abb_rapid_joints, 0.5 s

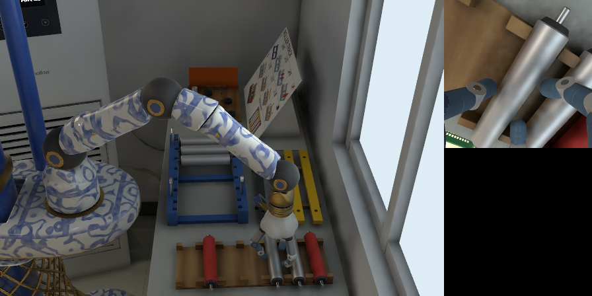R joints 17 49 -1 75 1 55 -20, 600 -170 39, 0 0 -100, 100 4 0, 50, tips 0 -33 146, 28 17 146, -28 17 146. Torso joints 493. Base. Camera 442 -1184 1071, 1 82 -57, 100 -1 0
MoveAbsJ [16.7,49.4,-1.1,75.3,0.9,55.3,-20.1], vmax, fine, tool0;
g_MoveTo 49.8;
Set_thumb [0.0,-33.0,146.5];
Set_index [28.3,16.8,146.2];
Set_middle [-28.4,16.6,146.3];
Set_torso [492.7];
Set_base [0.0,0.0,0.0];

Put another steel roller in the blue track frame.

MoveAbsJ [16.7,50.5,-1.1,75.6,0.9,53.7,-20.1], vmax, fine, tool0;
g_MoveTo 49.0;
Set_thumb [0.0,-32.4,146.3];
Set_index [27.5,16.2,146.2];
Set_middle [-28.0,16.6,146.4];
Set_base [-0.2,0.0,0.0];
